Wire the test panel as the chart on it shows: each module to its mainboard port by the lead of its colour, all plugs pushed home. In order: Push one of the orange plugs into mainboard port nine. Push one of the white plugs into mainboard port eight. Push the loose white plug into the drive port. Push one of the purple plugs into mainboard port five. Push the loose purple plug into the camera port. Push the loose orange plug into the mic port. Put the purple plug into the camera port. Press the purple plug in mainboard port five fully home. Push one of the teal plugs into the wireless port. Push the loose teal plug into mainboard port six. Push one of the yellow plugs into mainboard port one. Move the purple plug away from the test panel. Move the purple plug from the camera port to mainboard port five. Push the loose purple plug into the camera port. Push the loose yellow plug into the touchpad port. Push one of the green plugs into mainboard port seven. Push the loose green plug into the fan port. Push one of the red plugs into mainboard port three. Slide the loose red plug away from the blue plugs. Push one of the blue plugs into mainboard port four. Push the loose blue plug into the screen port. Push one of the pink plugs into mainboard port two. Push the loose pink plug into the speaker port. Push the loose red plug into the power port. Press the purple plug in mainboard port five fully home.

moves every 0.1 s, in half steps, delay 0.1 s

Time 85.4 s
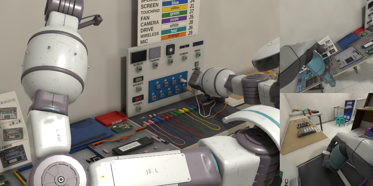C522 R609719772506582558600499491003t525544633i526580635m509554593e625651642 L439600525501600499563499422119t521514652i530370654m506370654e462615414

hold
Rt501507497i501494498m500500496
Rm500500496
Ri501494498m500500496
Ri501493498m500500496
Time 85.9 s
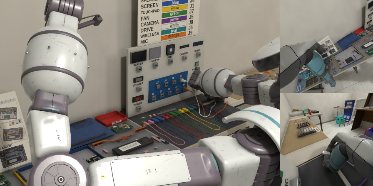C522 R609719772506582557600498491000t525545632i527578634m509554587e624651642 L439600525501600499563499422119t521514652i530370654m506370654e462615414

hold
Rt501507497m500500496
R500500500
R500498500m500500497
R500496500m500501498
